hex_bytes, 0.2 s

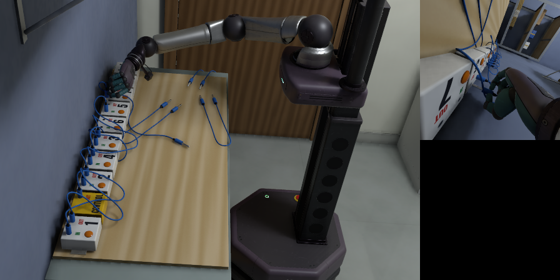R -289 1001 1520, -85 36 -38, 41 0 -91, 2, tips 18 36 106, 19 60 107, 6 45 63, -10 43 56, -22 41 51. Base. Camera 1111, 5 61 79, 100 -7 0

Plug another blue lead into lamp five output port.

832807816800800800FFF800800800800800800800800800800800800800800800800800800
